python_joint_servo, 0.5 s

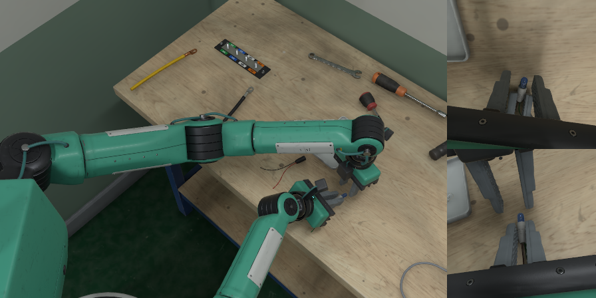R joints 70 -18 -88 46 -154 42 59, 743 308 18, 71 41 -57, 50 -87 0, 11. L joints 68 21 -40 44 -131 105 39, 777 334 32, -9 -4 -99, 49 -87 -1, 28. Torso joints 609. Camera 565 -329 1225, -7 55 -83, 100 0 -8
right.servo_j([1.226, -0.322, -1.544, 0.805, -2.693, 0.741, 1.022])
right.gripper.move(0.011)
left.servo_j([1.189, 0.373, -0.706, 0.763, -2.287, 1.826, 0.687])
left.gripper.move(0.028)
torso.move(0.609)

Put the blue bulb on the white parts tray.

right.gripper.move(0.000)
left.servo_j([1.162, 0.372, -0.710, 0.788, -2.283, 1.817, 0.699])
left.gripper.move(0.020)
